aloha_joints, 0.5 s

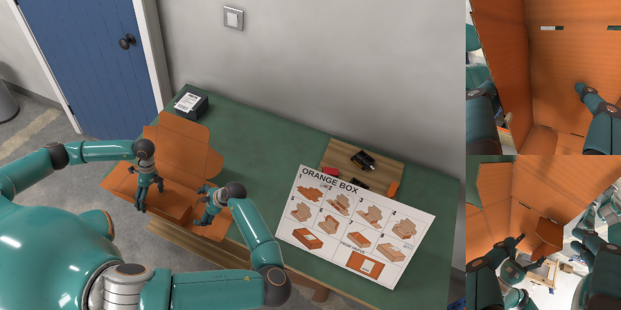R joints 54 71 -52 109 -78 57 7, 425 -170 104, 1 58 -81, -84 -43 -32, 90, tips 0 -54 146, 12 53 147, -12 53 146. L joints 66 29 -55 88 -106 97 64, 406 35 34, -25 -8 -97, 97 -3 -25, 101, tips 0 60 145, 12 -58 147, -12 -58 146. Torso joints 467. Base. Camera -62 -530 1161, 56 27 -79, 44 -90 1
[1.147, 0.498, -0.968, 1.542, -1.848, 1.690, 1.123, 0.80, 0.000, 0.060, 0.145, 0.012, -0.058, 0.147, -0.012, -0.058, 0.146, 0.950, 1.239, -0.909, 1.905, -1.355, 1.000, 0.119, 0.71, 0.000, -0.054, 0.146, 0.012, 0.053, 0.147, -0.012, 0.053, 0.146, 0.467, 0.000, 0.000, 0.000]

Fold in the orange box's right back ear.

[1.142, 0.490, -0.971, 1.516, -1.830, 1.696, 1.108, 0.68, 0.000, 0.051, 0.147, 0.012, -0.057, 0.146, -0.012, -0.058, 0.146, 1.077, 1.150, -0.965, 1.621, -1.217, 1.115, 0.752, 0.72, 0.000, -0.054, 0.146, 0.012, 0.053, 0.147, -0.012, 0.054, 0.146, 0.466, 0.000, 0.000, 0.000]
